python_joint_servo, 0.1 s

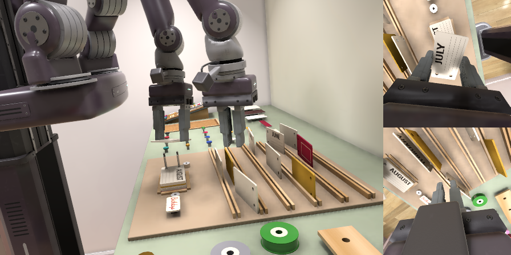R joints 16 8 56 88 6 28 -82, 387 -272 120, 1 5 -100, 87 -49 -2, 14. L joints -52 48 -6 120 46 18 68, 264 -149 112, -12 -21 -97, -87 49 0, 55. Torso joints 751. Base. Camera 275 -832 292, 5 97 -23, 99 -9 -12
right.servo_j([0.278, 0.142, 0.985, 1.535, 0.103, 0.487, -1.430])
right.gripper.move(0.014)
left.servo_j([-0.900, 0.842, -0.113, 2.092, 0.811, 0.316, 1.183])
left.gripper.move(0.055)
torso.move(0.751)
base.move(0.000, 0.000, 0.000)

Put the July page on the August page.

right.servo_j([0.272, 0.150, 0.985, 1.530, 0.021, 0.466, -1.404])
left.servo_j([-0.958, 0.882, -0.154, 2.050, 0.505, 0.338, 1.693])
left.gripper.move(0.051)
